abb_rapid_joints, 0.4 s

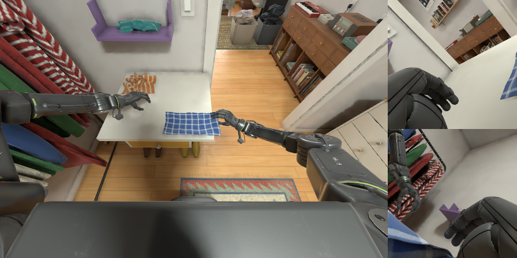R joints 52 37 -99 56 33 66 32, 541 -114 840, 34 83 -44, 17 41 90, 24, tips 12 20 105, 18 57 105, 3 56 105, -10 55 103, -23 61 92. L joints 99 53 -140 84 46 22 44, 592 255 898, 30 -30 -91, -64 64 -42, 40, tips 12 -13 105, 18 -65 105, 3 -66 105, -11 -66 102, -23 -68 92. Torso joints 737. Base. Head 0 57. Camera 124 1 1398, 54 0 -84, 0 -100 0
T_ROB_R: MoveAbsJ [51.6,36.7,-98.8,55.8,33.2,66.2,32.5], vmax, fine, tool0;
T_ROB_R: g_MoveTo 23.6;
T_ROB_R: Set_thumb [12.5,20.1,104.5];
T_ROB_R: Set_index [17.6,56.8,105.1];
T_ROB_R: Set_middle [3.3,55.8,105.3];
T_ROB_R: Set_ring [-10.4,55.1,102.5];
T_ROB_R: Set_little [-23.5,60.8,91.9];
T_ROB_L: MoveAbsJ [98.6,52.9,-140.1,84.3,45.7,22.1,44.5], vmax, fine, tool0;
T_ROB_L: g_MoveTo 39.9;
T_ROB_L: Set_thumb [12.4,-13.1,104.6];
T_ROB_L: Set_index [17.9,-65.4,105.4];
T_ROB_L: Set_middle [3.1,-65.9,105.0];
T_ROB_L: Set_ring [-10.5,-66.3,102.3];
T_ROB_L: Set_little [-23.4,-67.8,91.6];
Set_torso [737.1];
Set_base [0.0,0.0,0.0];
Set_head [0.1,57.3];

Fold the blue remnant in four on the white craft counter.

T_ROB_R: MoveAbsJ [51.1,36.2,-98.8,54.2,33.0,67.4,32.6], vmax, fine, tool0;
T_ROB_R: g_MoveTo 10.0;
T_ROB_R: Set_thumb [12.5,27.5,104.6];
T_ROB_R: Set_index [17.6,50.3,105.1];
T_ROB_R: Set_middle [3.3,47.8,105.4];
T_ROB_R: Set_ring [-10.4,45.4,102.6];
T_ROB_R: Set_little [-23.5,52.6,91.8];
T_ROB_L: g_MoveTo 39.6;
T_ROB_L: Set_thumb [12.5,-13.4,104.6];
T_ROB_L: Set_little [-23.5,-68.0,91.6];
Set_base [-0.1,0.1,0.0];
